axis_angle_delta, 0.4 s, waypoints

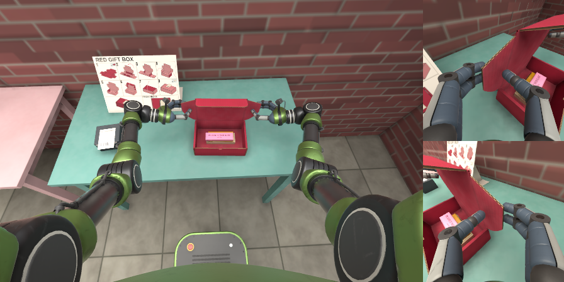R 691 -239 181, 66 67 -34, 71 -71 0, 29, tips 0 -23 145, 12 23 147, -12 23 147. L 708 96 181, 59 -73 -34, -78 -63 0, 28, tips 0 24 145, 12 -21 146, -12 -21 146. Base. Camera 102 -3 905, 50 -2 -87, -4 -100 0

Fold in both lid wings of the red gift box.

right position: 0.0 0.0 0.0; gripper: 1.5; thumb: 0.0 0.8 0.0; index: 0.0 -0.8 0.0; middle: 0.0 -0.8 0.0
left position: -0.1 0.0 0.0; gripper: 1.5; thumb: 0.0 -0.6 0.0; index: 0.0 0.8 0.0; middle: 0.0 0.8 0.0
base: 0.0 0.0 0.0
